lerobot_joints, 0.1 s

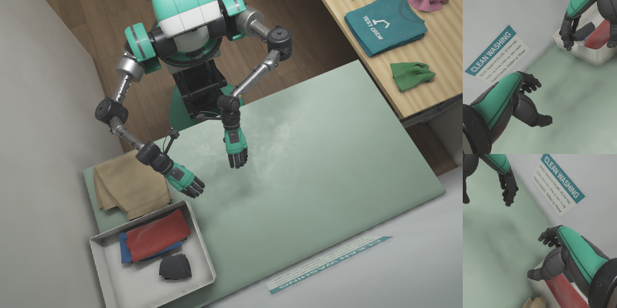R joints 98 45 -54 77 81 -75 -3, 681 -222 194, 8 8 -99, 85 51 11, 73, tips 15 3 125, 21 91 125, 4 91 125, -13 92 122, -27 93 108. L joints 125 17 -93 81 73 -69 59, 646 -47 191, 10 -6 -99, -98 18 -11, 73, tips 15 -3 125, 21 -91 125, 4 -91 125, -12 -92 122, -27 -91 108. Torso joints 136. Base. Camera 930 -147 1206, -27 10 -96, 40 92 -2
{"right_j1.pos": 98.5, "right_j2.pos": 45.3, "right_j3.pos": -54.4, "right_j4.pos": 77.4, "right_j5.pos": 81.1, "right_j6.pos": -75.0, "right_j7.pos": -3.0, "right_grip.pos": 76, "right_thumb_x.pos": 14.5, "right_thumb_y.pos": 3.0, "right_thumb_z.pos": 124.6, "right_index_x.pos": 21.5, "right_index_y.pos": 91.5, "right_index_z.pos": 125.4, "right_middle_x.pos": 3.7, "right_middle_y.pos": 90.9, "right_middle_z.pos": 125.2, "right_ring_x.pos": -12.9, "right_ring_y.pos": 91.8, "right_ring_z.pos": 122.3, "right_little_x.pos": -27.3, "right_little_y.pos": 92.6, "right_little_z.pos": 108.0, "left_j1.pos": 124.7, "left_j2.pos": 17.3, "left_j3.pos": -92.5, "left_j4.pos": 81.1, "left_j5.pos": 72.6, "left_j6.pos": -69.2, "left_j7.pos": 59.3, "left_grip.pos": 76, "left_thumb_x.pos": 14.6, "left_thumb_y.pos": -3.2, "left_thumb_z.pos": 124.6, "left_index_x.pos": 21.1, "left_index_y.pos": -90.9, "left_index_z.pos": 125.5, "left_middle_x.pos": 3.7, "left_middle_y.pos": -90.6, "left_middle_z.pos": 125.1, "left_ring_x.pos": -12.4, "left_ring_y.pos": -91.6, "left_ring_z.pos": 121.7, "left_little_x.pos": -27.1, "left_little_y.pos": -90.8, "left_little_z.pos": 108.3, "t1.pos": 135.6, "forward.pos": 0.0, "left.pos": 0.0, "turn_left.pos": 0.0}

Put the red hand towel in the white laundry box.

{"right_j1.pos": 97.5, "right_j2.pos": 47.5, "right_j3.pos": -54.6, "right_j4.pos": 84.3, "right_j5.pos": 79.0, "right_j6.pos": -75.1, "right_j7.pos": 4.2, "right_grip.pos": 100, "right_thumb_x.pos": 15.5, "right_thumb_y.pos": -12.0, "right_thumb_z.pos": 122.6, "right_index_x.pos": 20.5, "right_index_y.pos": 103.5, "right_index_z.pos": 124.4, "right_middle_x.pos": 3.7, "right_middle_y.pos": 105.9, "right_middle_z.pos": 125.2, "right_ring_x.pos": -12.9, "right_ring_y.pos": 106.8, "right_ring_z.pos": 121.3, "right_little_x.pos": -27.3, "right_little_y.pos": 100.9, "right_little_z.pos": 104.2, "left_j1.pos": 125.0, "left_j2.pos": 22.6, "left_j3.pos": -92.1, "left_j4.pos": 87.2, "left_j5.pos": 72.3, "left_j6.pos": -70.1, "left_j7.pos": 59.8, "left_grip.pos": 100, "left_thumb_x.pos": 14.6, "left_thumb_y.pos": 11.8, "left_thumb_z.pos": 122.6, "left_index_x.pos": 21.1, "left_index_y.pos": -102.4, "left_index_z.pos": 125.4, "left_middle_x.pos": 3.7, "left_middle_y.pos": -106.6, "left_middle_z.pos": 125.1, "left_ring_x.pos": -12.4, "left_ring_y.pos": -103.6, "left_ring_z.pos": 121.7, "left_little_x.pos": -28.1, "left_little_y.pos": -102.8, "left_little_z.pos": 103.3, "t1.pos": 135.6, "forward.pos": -0.1, "left.pos": 0.1, "turn_left.pos": 0.0}
